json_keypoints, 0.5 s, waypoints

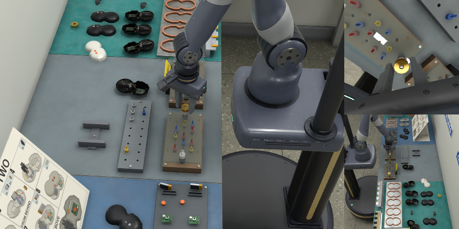R 317 55 879, 0 0 -100, 85 -52 0, 34. Base. Camera 313 1020 1902, 3 -67 -74, -100 -5 0
{"arm": {"points": [316.4, 55.4, 999.2, 293.9, 69.5, 879.1, 339.8, 41.1, 879.3]}, "base": [0.0, 0.0, 0.000]}

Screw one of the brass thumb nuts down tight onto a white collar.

{"arm": {"points": [315.3, 55.5, 998.4, 294.2, 38.6, 878.4, 337.6, 70.8, 878.4]}}
